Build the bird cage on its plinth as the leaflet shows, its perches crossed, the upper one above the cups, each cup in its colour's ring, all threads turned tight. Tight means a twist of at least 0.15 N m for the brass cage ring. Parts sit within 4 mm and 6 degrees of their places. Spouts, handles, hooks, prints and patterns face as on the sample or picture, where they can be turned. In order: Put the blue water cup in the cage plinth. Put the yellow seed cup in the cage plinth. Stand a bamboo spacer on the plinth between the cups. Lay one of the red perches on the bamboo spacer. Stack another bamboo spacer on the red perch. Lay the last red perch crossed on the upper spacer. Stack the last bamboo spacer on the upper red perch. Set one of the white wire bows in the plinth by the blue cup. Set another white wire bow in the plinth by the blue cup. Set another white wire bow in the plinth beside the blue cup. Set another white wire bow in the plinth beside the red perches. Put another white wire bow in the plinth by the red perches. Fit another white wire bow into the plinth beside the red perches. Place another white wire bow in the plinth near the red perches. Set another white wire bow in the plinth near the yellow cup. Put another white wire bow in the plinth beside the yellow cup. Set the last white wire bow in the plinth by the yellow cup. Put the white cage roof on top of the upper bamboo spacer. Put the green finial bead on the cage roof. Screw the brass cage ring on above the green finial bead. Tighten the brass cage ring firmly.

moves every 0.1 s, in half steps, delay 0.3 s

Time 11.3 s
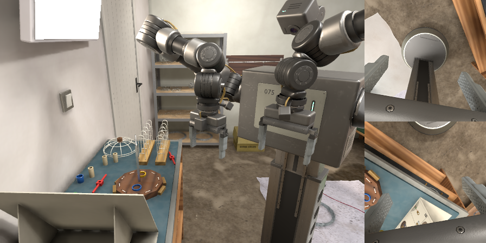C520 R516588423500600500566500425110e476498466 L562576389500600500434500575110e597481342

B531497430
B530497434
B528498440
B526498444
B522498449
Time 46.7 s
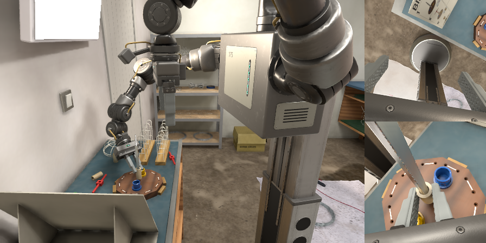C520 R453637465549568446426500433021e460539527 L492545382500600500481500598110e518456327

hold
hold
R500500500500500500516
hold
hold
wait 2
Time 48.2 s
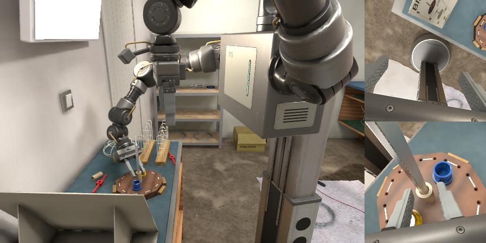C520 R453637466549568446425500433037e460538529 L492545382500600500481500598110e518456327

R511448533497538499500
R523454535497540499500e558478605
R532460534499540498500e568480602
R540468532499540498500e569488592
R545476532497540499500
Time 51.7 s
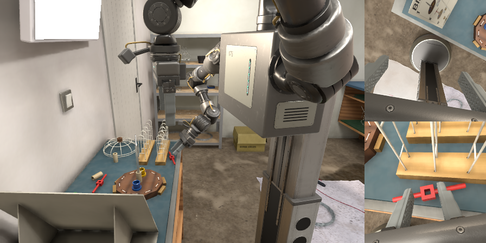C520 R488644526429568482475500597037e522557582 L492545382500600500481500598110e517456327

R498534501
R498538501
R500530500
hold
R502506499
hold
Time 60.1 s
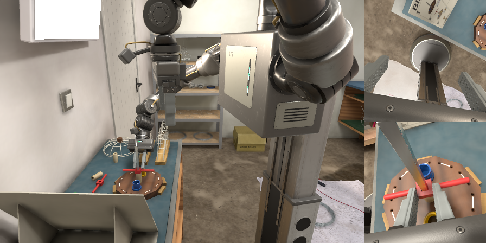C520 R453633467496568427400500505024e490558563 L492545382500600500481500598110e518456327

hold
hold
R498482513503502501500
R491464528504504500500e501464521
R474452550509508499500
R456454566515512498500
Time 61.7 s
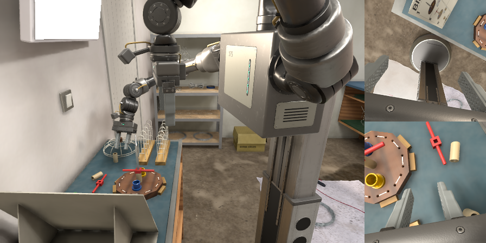C520 R423627505485585450404500528039e484543565 L492545382500600500481500598110e517456327

R473542537
R487530517
R496516505503500501500
hold
R500500500
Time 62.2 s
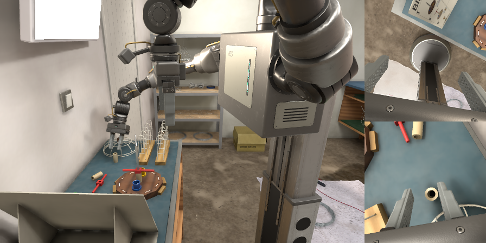C520 R412637520485586452405501530039e478547556 L492545382500600500481500598110e517456327

hold
hold
R500514500
R500526500
R500536500
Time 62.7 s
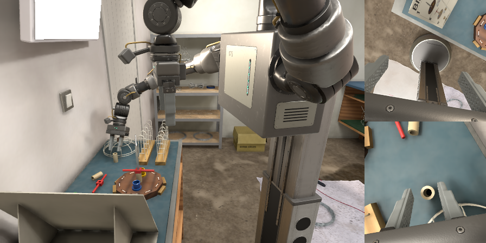C520 R412638521485587453405500530039e478547556 L492545382500600500481500598110e517456327

R500534500
R500528500
R500518500
hold
hold
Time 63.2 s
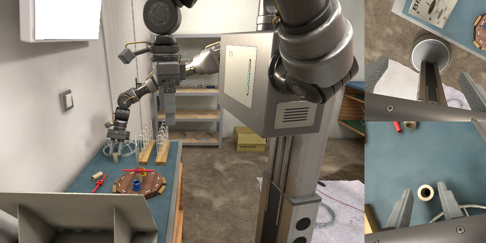C520 R412645521485587453405500530039e476551552 L492545382500600500481500598110e517456327

hold
R500500500500500500461
hold
hold
hold
R502498499
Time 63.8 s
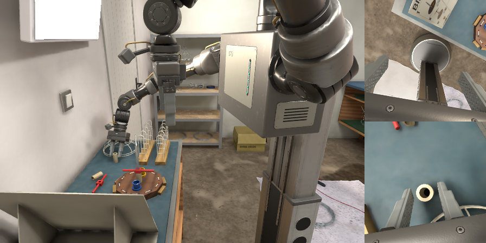C520 R412646521485587453405500530034e476552551 L492545382500600500481500598110e517456327

hold
hold
R500500500
hold
hold
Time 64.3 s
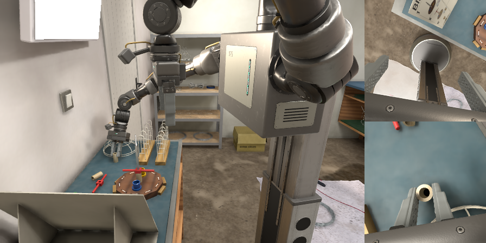C520 R412646521485587453405500530022e476552551 L492545382500600500481500598110e517456327

hold
R502478496
R506456494
R514428485
R526416470
R537406457
R545408447
R546410440
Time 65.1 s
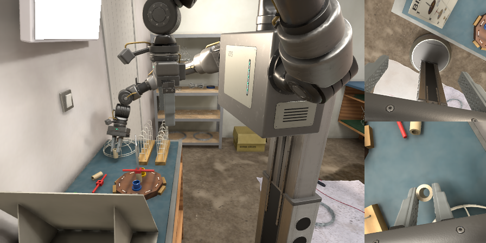C520 R414635518485587453405500530022e480546560 L492545382500600500481500598110e517456327

R546414437
R546414437
R546412437
R545412436
R544412434
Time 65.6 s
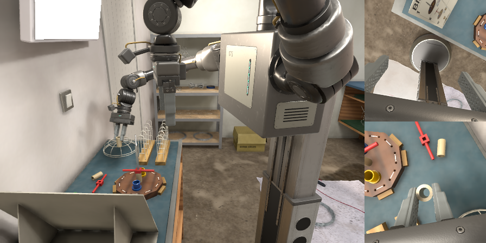C520 R425613504485587453405500530022e486537569 L492545382500600500481500598110e517456327

R544414434
R545416431
R547422430e475468482
R548426425e468466475
R553440421
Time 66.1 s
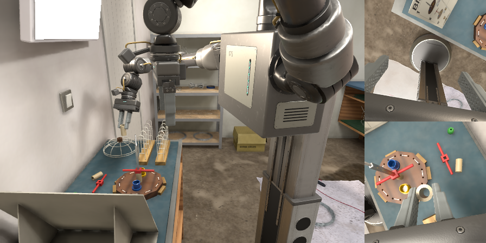C520 R436591488485587453405500530022e484530569 L492545382500600500481500598110e517456327

R557458419
R553484429
R544504441
R528516465
R515518482
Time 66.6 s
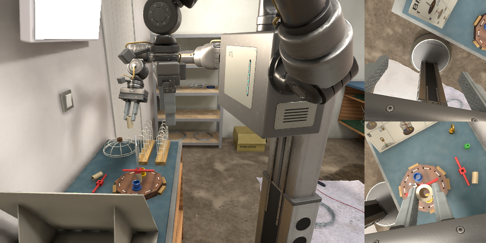C520 R449579470485587453405500530022e476525560 L492545382500600500481500598110e518456327

hold
hold
R500500500
hold
hold
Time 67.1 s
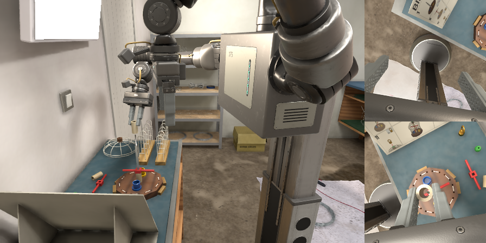C520 R453582465485587453405500530022e473527557 L492545382500600500481500598110e518456327

R500512500
R501526502
R501542502
R501552502
R500554500
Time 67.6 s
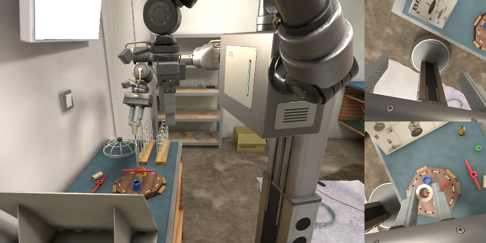C520 R453584465485587453405500530022e473528557 L492545382500600500481500598110e518456327

R500550500
R500548500
R500552500
R500566500
R501582502
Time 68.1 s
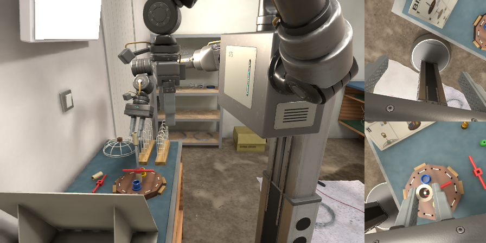C520 R453596465485587453405500530022e475536557 L492545382500600500481500598110e518456327

R501590502e515546498
R500588500
R500570500
R502552499
R500532500
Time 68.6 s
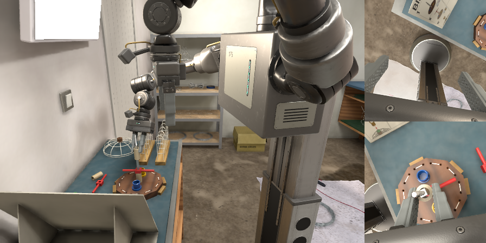C520 R453616465486587453405500530022e478547557 L492545382500600500481500598110e518456327

R500520500
hold
hold
hold
R500500500500500500516
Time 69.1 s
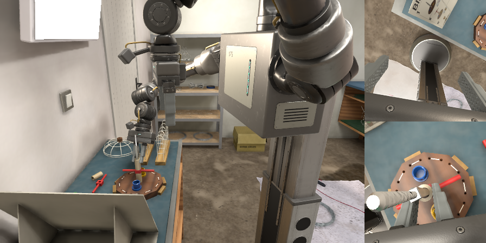C520 R453624465485587453405500530022e480552556 L492545382500600500481500598110e518456327

hold
hold
hold
hold
hold
R501484509
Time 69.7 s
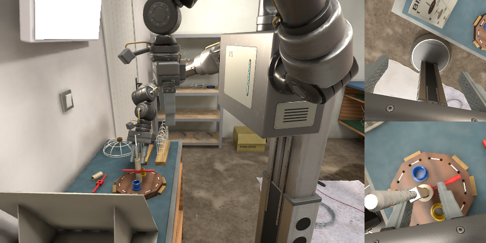C520 R453624465485587453405500530038e480552556 L492545382500600500481500598110e518456327

R499470522500498500500
R485464537500496500500
R469474546500492500500
R441494545500490500500
R420518534498488501500
R406538514498488501500
R403546498498490501500
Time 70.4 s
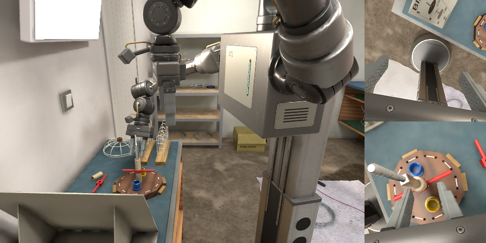C520 R449618472487587452404500526038e482546561 L492545382500600500481500598110e518456327

R403552486500490500500
R404554480500490500500
R409558477500490500500
R415564479498490501500
R430564484
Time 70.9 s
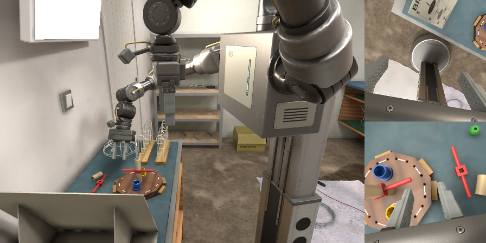C520 R426628474492586450401500517038e473550548 L492545382500600500481500598110e518456327

R446560488501496502500
R470548492
R485530495
R496516500501500502500
hold
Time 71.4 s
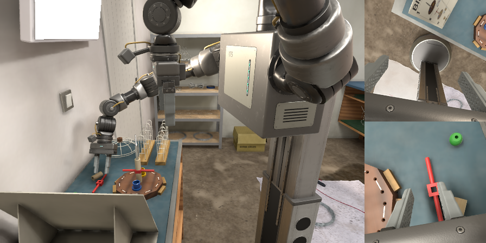C520 R409643470495586449401501511038e464555524 L492545382500600500481500598110e518456327

hold
hold
hold
R499518498
R500534500
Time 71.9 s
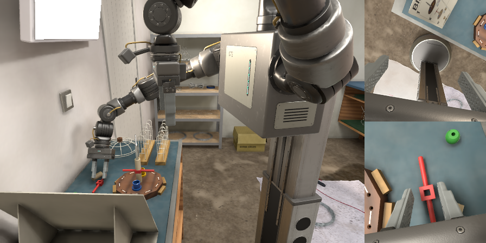C520 R408646470495586449401500510038e464556522 L492545382500600500481500598110e518456327

R502538499
R500526500
R500514500
hold
R500502500
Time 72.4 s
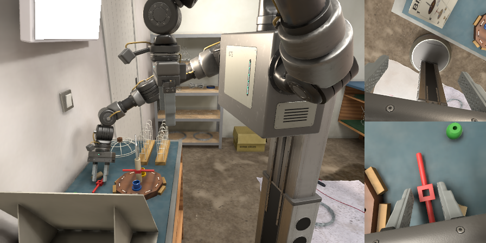C520 R408651469495586449401500510038e464559517 L492545382500600500481500598110e518456327

hold
hold
hold
R500498500500500500462
hold
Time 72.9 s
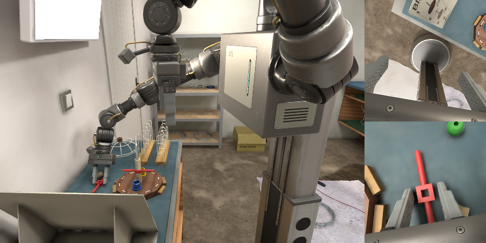C520 R408653469495586449401500510038e464559516 L492545382500600500481500598110e518456327

hold
hold
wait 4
R503480501
R506458499
R513430499
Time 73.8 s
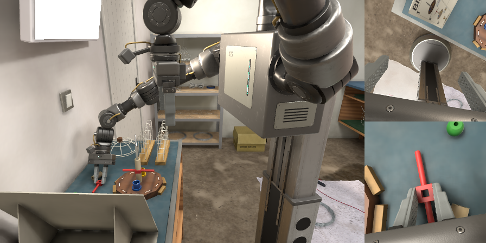C520 R407653469495586449401500510024e464559516 L492545382500600500481500598110e518456327

R526414496
R535402496
R545398494499498498500
R550398493499496498500
R552400494
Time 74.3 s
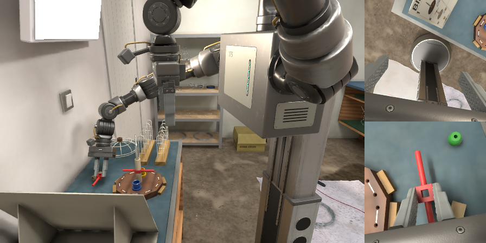C520 R411639469494586449401499511024e466552532 L492545382500600500481500598110e518456327

R552402497499496498500
R553402499
R555400498499496498500
R557402498
R561404496500496500500
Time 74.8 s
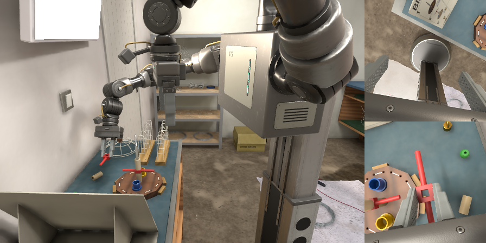C520 R423614468495586449400500509024e469541547 L492545382500600500481500598110e518456327

R567410495
R576426491501496497500
R582444488
R577472484
R565496484499498498500
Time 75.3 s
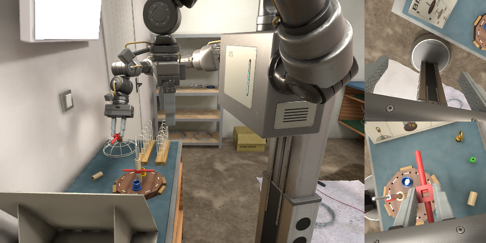C520 R437591468495586449400499507024e473532555 L492545382500600500481500598110e518456327

R544512488
R524514493
hold
R502504499500498500500
hold
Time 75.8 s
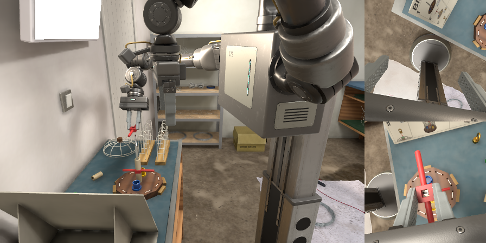C520 R453587465497586449400500505024e474532558 L492545382500600500481500598110e518456327

hold
hold
R500508500
R500516500
R500528500
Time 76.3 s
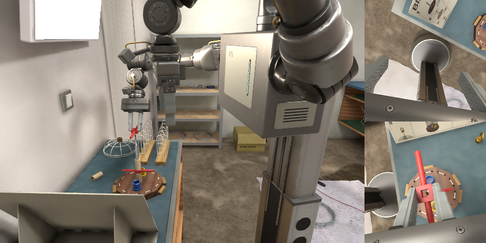C520 R453588465498586449400500504024e474532557 L492545382500600500481500598110e518456327

R500538500e503512501
R500548500e504520500
R500550500
R500538500
R500526500
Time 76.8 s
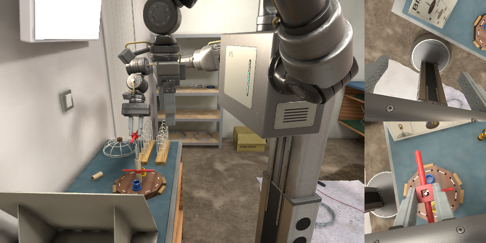C520 R453595465498586449400500504024e475535557 L492545382500600500481500598110e518456327

hold
hold
R500500500
hold
hold
